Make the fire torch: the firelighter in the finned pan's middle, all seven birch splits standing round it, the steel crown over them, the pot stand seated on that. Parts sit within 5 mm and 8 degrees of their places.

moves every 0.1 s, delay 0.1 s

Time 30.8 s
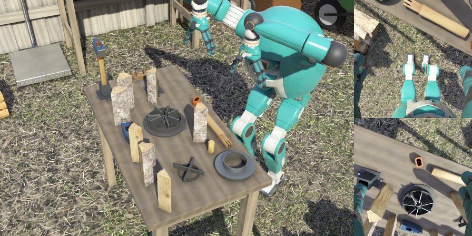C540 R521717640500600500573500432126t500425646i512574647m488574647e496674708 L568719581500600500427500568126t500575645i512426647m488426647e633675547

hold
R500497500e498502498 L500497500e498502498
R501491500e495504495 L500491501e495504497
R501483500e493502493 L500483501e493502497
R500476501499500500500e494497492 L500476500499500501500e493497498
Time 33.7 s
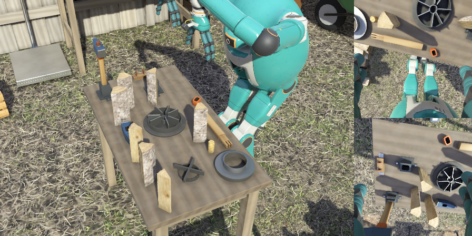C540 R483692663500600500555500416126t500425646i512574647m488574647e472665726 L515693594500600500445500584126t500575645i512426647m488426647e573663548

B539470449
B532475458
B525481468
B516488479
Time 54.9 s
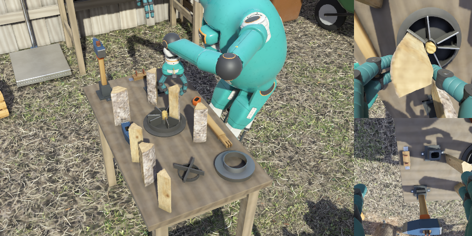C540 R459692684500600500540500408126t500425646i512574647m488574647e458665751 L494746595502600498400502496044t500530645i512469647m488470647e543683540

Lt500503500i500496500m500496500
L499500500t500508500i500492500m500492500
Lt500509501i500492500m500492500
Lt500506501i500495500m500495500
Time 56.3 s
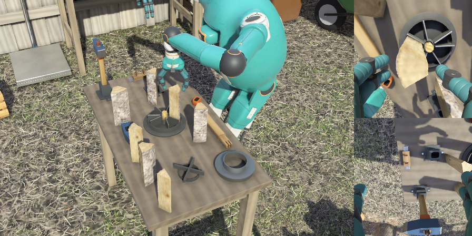C540 R459692684500600500540500408126t500425646i512574647m488574647e458665751 L495736590502600498401502512063t500541646i512460647m488461647e547678539

L522497461501548499500
L529499467501550500500
L536499475501549500500e551486495
L542500480501548500500e555482500
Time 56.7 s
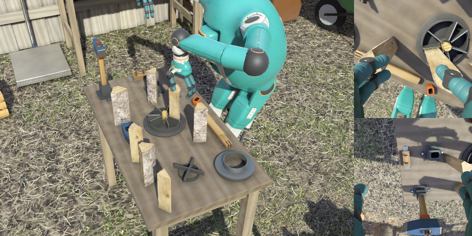C540 R459692684500600500540500408126t500425646i512574647m488574647e458665751 L504732574501600499430501572063t500541646i512460647m488461647e566674534

L538500486501542500500
L530500491500532500500
L518501495500519500500
L507499498500508500500
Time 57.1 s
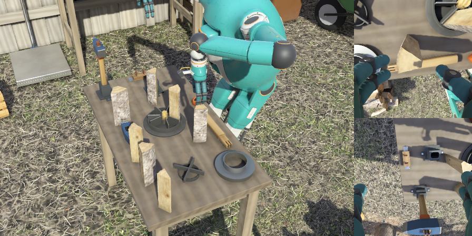C540 R459692684500600500540500408126t500425646i512574647m488574647e458665751 L520732567500600500484500599063t500541646i512460647m488461647e587667535

hold
L500500500
hold
L500505500
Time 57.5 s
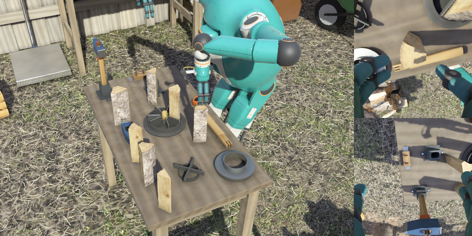C540 R459692684500600500540500408126t500425646i512574647m488574647e458665751 L522732567500600500491500600063t500541646i512460647m488461647e589666536

L500514500
L501523501
L501528501
L501528501
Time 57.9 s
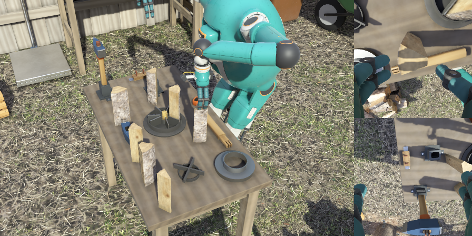C540 R459692684500600500540500408126t500425646i512574647m488574647e458665751 L522739567500600500491500600063t500541646i512460647m488461647e588668535

L501526501
L501518500501500500500
L500508500
hold
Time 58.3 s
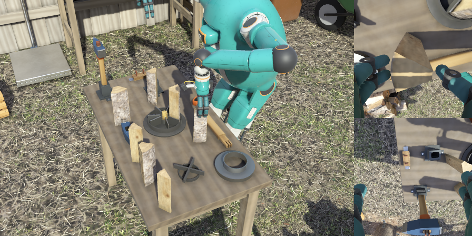C540 R459692684500600500540500408126t500425646i512574647m488574647e458665751 L522748567500600501490499600063t500541646i512460647m488461647e587672534

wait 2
Lt500495500i500505500m500505500
hold
Lt500495500i500505500m500505500
Lt500495500i500505500m500505500
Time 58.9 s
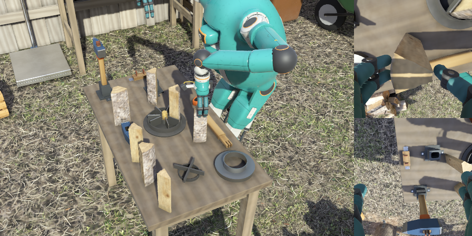C540 R459692684500600500540500408126t500425646i512574647m488574647e458665751 L522748567500600501491499600056t500537646i512464647m488464647e586672534

Lt500495500i500505500m500505500
Lt500495500i500505500m500505500
Lt500495500i500505500m500505500
Lt500499500i500501500m500505500
Lt500487497i500510498m500510498
